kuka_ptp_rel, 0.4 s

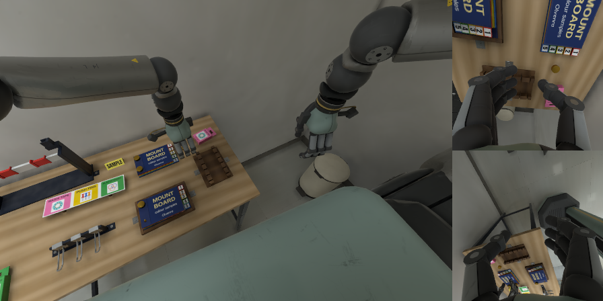R joints -2 117 6 140 -70 19 -24, 334 -376 229, 0 0 -100, -98 18 0, 60, tips 0 -39 145, 23 38 146, 0 38 146, -23 38 146. L joints 104 3 -115 83 -68 16 -2, 537 -21 123, 0 0 -100, 99 13 0, 35, tips 0 27 145, 23 -26 147, 0 -26 147, -23 -26 146. Torso joints 760. Base. Head -22 55. Camera 122 -28 655, 53 -21 -82, -37 -93 0

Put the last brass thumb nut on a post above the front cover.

R: PTP_REL {A1 0.08, A2 0.02, A3 0.05, A4 0.17, A5 -0.01, A6 0.01, A7 0.17}
R: GRIP(60.2)
L: PTP_REL {A1 -7.27, A2 -7.24, A3 -4.56, A4 -24.37, A5 0.85, A6 4.24, A7 -0.69}
L: GRIP(35.4)
